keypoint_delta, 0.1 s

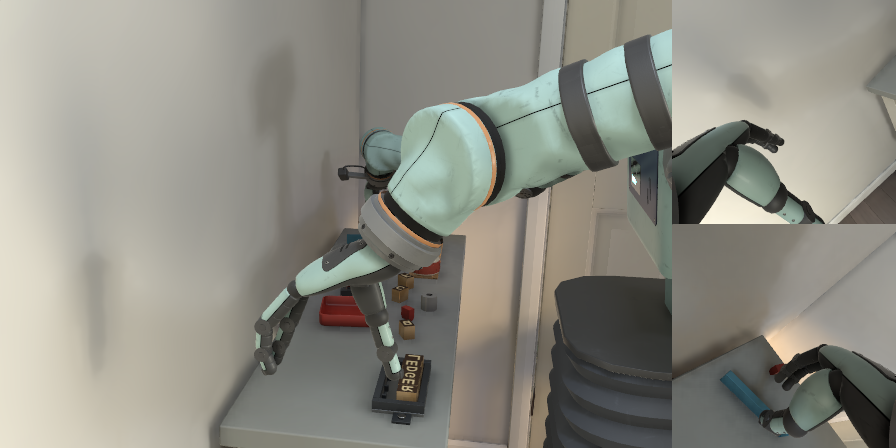R 82 459 1579, 0 100 0, 2 0 100, 34, tips 13 17 104, 20 62 105, 6 63 105. L -2 280 550, 0 100 0, 98 0 -20, 81, tips 13 10 103, 18 -89 104, 3 -90 105. Base. Camera 513, 0 28 96, 100 0 0

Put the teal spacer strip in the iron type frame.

R500505500500499505499499493t500504500i500495500m500495500 L500500500500500500500500500 B500500500
